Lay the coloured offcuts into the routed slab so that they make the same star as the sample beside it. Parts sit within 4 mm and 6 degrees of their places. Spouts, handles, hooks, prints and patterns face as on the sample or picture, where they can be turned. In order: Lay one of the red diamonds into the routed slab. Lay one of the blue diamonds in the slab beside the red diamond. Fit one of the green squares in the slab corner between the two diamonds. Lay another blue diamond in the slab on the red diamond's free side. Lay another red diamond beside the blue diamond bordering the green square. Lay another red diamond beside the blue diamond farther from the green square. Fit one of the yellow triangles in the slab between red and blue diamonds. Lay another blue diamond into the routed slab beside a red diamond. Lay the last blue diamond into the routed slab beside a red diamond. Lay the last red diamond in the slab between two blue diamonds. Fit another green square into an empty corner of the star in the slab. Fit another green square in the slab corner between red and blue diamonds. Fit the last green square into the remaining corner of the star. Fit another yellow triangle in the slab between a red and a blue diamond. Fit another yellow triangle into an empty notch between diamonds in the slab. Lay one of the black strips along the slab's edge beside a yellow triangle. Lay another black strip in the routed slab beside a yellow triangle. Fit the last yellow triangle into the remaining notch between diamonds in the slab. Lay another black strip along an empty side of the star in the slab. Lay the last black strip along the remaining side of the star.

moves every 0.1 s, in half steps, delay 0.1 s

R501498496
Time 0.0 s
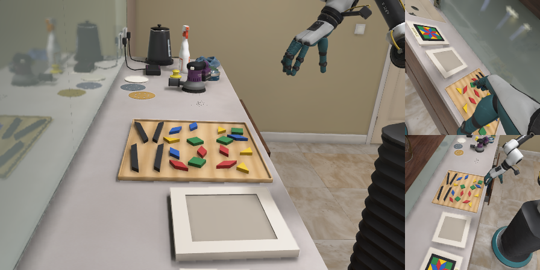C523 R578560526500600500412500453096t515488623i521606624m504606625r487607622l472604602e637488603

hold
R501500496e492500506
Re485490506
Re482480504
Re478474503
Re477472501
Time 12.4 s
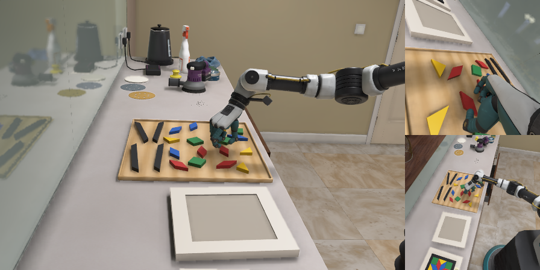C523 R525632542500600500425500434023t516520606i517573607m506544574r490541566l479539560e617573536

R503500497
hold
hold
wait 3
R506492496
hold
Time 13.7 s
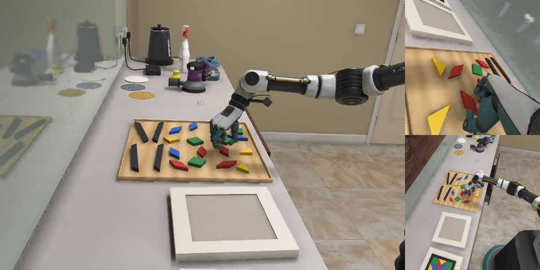C523 R525633542500600500425500434023t516520606i517573607m506544574r490541566l479539560e617573536

R501518498
R501514498
R503512497
R503508497
R503504499
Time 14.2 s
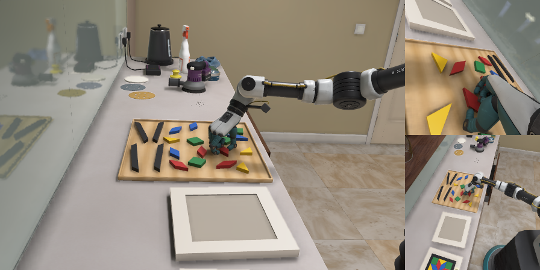C523 R524638542500600500425500434023t516520606i517573607m506544574r490541566l479539560e615575532

hold
R504504499
Ri499501502
R504504499500498500500t500500501
hold
hold
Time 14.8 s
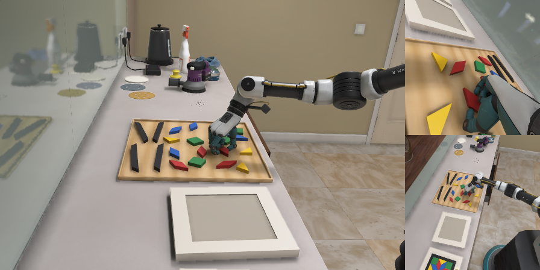C523 R524638542499600500425500434023t516520606i517573607m506544574r490541566l479539560e614575532

Ri499502502
R504500499
R507492498
R507490498t501505500i501496501
Ri501495500
R505492497i501494499
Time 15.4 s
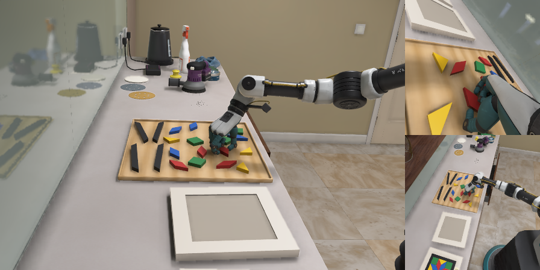C523 R525637542500600500425500434023t517521607i516574609m506544574r490541566l479539560e615575533

Rt500503500i500494500
Ri500495500
Rt499498499i500499499
Rt500500499i501498498m500500498r500500498l500500498
Rt500503498i501497497m500500497r500500497l501500497
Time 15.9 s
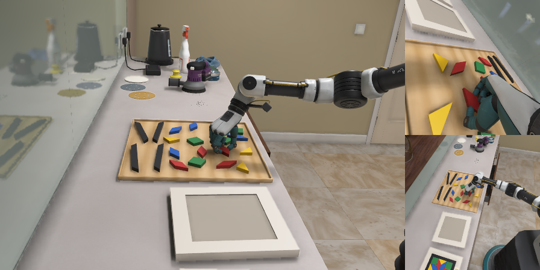C523 R525637542500600500425500434016t517524607i517567609m506543574r490541566l479539560e616575534

Rm500500497
Rt500504499i500495499m500500497r500500497l501501497
Rm500500497r500500497
Rm500500497l501500498
Rt501503499m500500497r500500497l500500498
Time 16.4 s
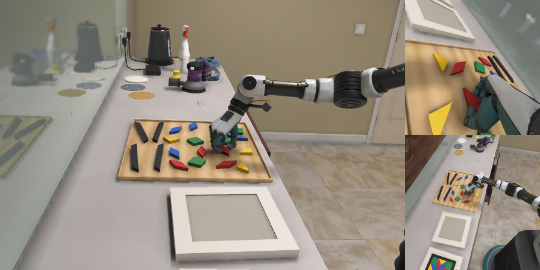C523 R525637542500600500425500434015t517526606i517567608m506544569r490540561l479540555e616575534

R503494497m500500497l500500498
R503482497
R501468496500502500500m500500497r500501497l500501498
R501454484500508500500
R500448464500514500500
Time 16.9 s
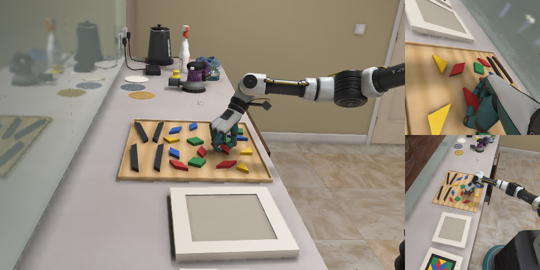C523 R525634542500600500425500434015t518526607i517567608m506544565r490541559l479540553e616574535

R498452436500524500500t499503498m500501498r500501499l500501499
R495460414500532500500
R494476399500538500500
R492484392500540500500r499501499
R491492389497542501500
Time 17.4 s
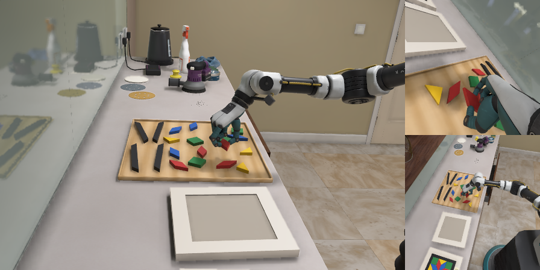C523 R523625527500600501413500451015t517526606i517567608m506545562r490542557l478542551e624575539

R490494391499542502500
R490496393499544502500
R490496393500542500500
R490496391500542500500
R492496392502542501500
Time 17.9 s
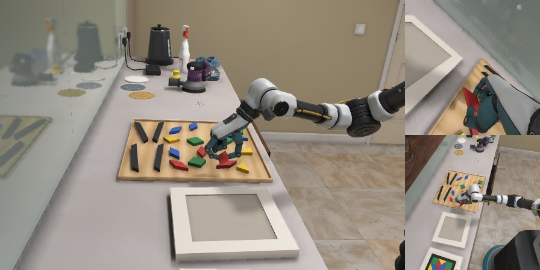C523 R521624501500600500401500484015t517526606i517567608m506545562r490543556l478542551e622594518

R492498394502542501500
R491498396502542501500
R491498396501542498500
R492496392500542500500
R492498392502542501500
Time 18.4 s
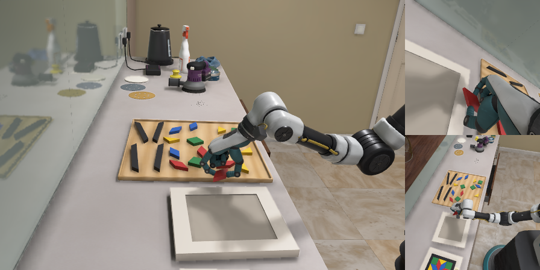C523 R518625475500600500402500519015t517526606i517567608m506545562r490543556l478542551e617604482

R493500394502540501500
R495504403502538501500
R495508414502534501500
R495512427502528501500
R497512440500522500500
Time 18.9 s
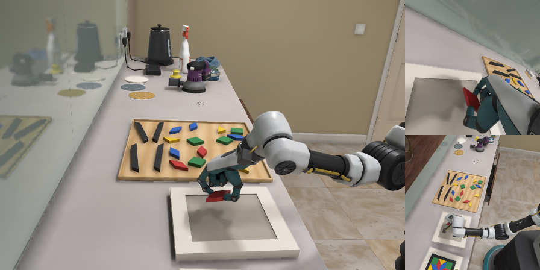C523 R516626449500600501415500552015t517526606i517567608m506545562r490543556l478542551e613597451

R500512458500516500500
R501510473499510502500
R501506485499506502500
hold
hold
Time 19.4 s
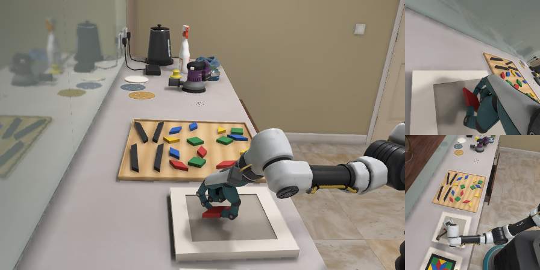C523 R515629441499600500421499561015t517526606i517567608m506545562r490543556l478542551e612594447

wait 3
R502496501
hold
R502496501
hold
hold
R500500500499496502500
R496502501498492506500
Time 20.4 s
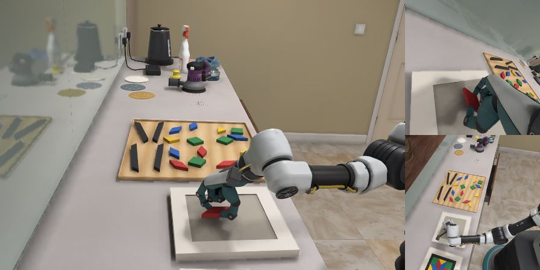C523 R515629441499600500421499561015t517526606i517567608m506545562r490543556l478542551e612594447

R496508501
R498510499499496504500
R502514501
R503512499
R503508499
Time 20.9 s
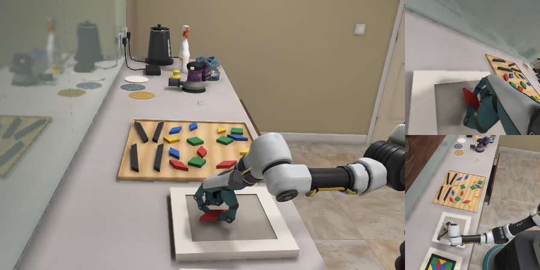C523 R514632441497600499418498558015t517526606i517567608m506545562r490543556l478542551e613595448

hold
R503500499
Rt500502499i501496498
Rt500501500i500498500
Rt500499500i500501500
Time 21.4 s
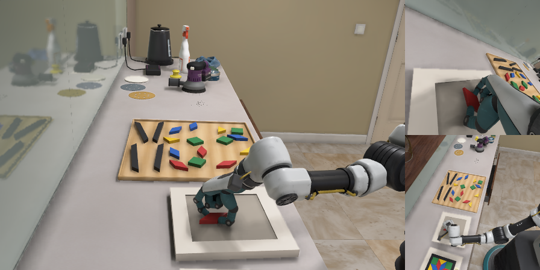C523 R514634441497600499418498558015t517526606i517567608m506545562r490543556l478542551e613595448

Rt500496500i500503500
Rt499495500i499504499
hold
Rt500499500i500503500m500499504r500500503l501498502
Ri500501500m500499506r500499504l501497503
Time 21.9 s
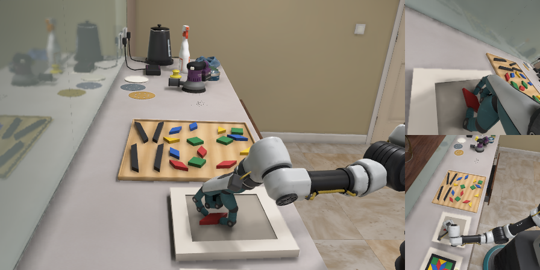C523 R514634441497600499418498558022t517521607i517571608m506545562r490543556l478542551e613595448

Rt500501500m500501507r500498507l500498505
Rm500500506l500499504
Rm500500506r500500504
Rm500499504r500500502l501500502
Rr500500502l501500502
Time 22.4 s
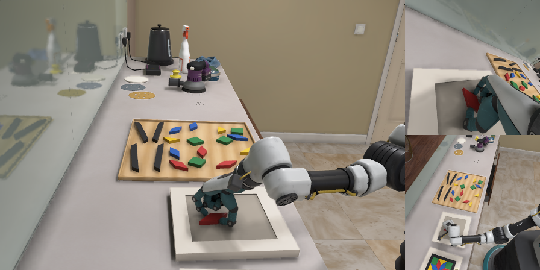C523 R514634441497600499418498558021t517522607i517572608m506544572r490541563l478539557e613595448

Rm500500501
R503488499r500500502l500500502
R503476499
R505466510501502503500
R511464531502506501500
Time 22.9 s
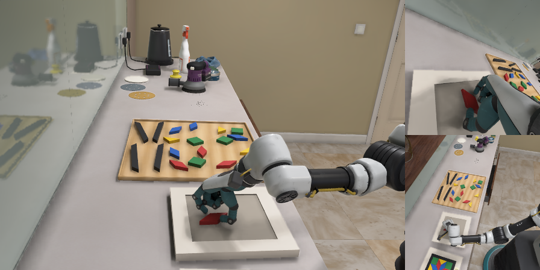C523 R514631442496600499419497558021t517522607i517572608m506544574r490541566l478539560e613595448

R514470558500512500500t500498500i500501500
R517476580500516500500
R520484597502518501500
R523490607502520501500i500501500
R524492611502522501500
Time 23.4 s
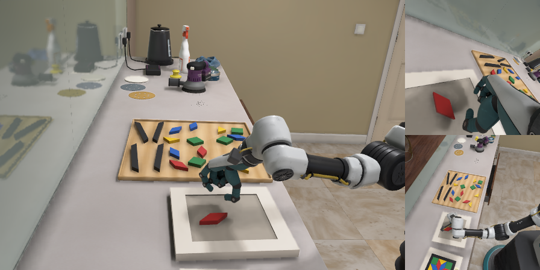C523 R517626459496600500426497567023t517520607i517573608m506544574r490541566l478539560e614599456

R524494611504522501500
R525496614504522501500
R525496614504522501500
R525496614504524501500
R523496613504524501500
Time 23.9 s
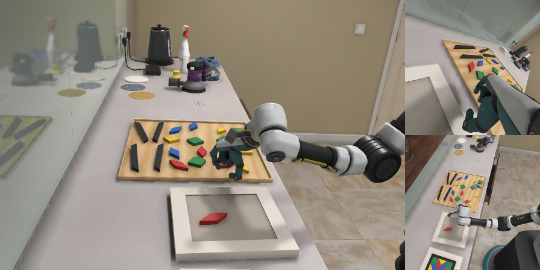C523 R523626489495600503441494580024t517520607i517574608m506544574r490541566l478539560e616604478

R525496614504524501500
R522494615504522501500
R524496616504522499500
R523496613504522499500
R524496611504522501500
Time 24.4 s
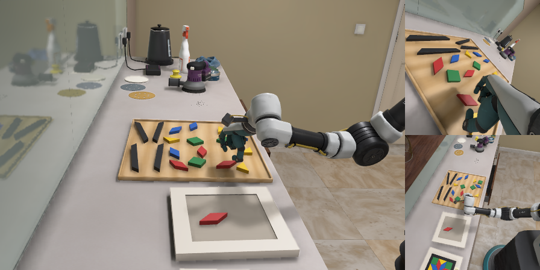C523 R528626518496600507457492590024t517520607i517574608m506544574r490541566l478539560e619601500

R524496611504522501500
R525496614504522501500
R523496613504522499500
R523496613504522499500
R524498611503522499500
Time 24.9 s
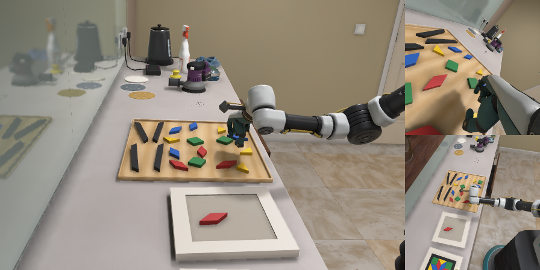C523 R533626543497599510473489596024t517520607i517574608m506544574r490541566l478539560e621596516

R521504606502522501500
R520514596502520501500
R518518578502516501500
R513520561502512501500
R509518543502508501500
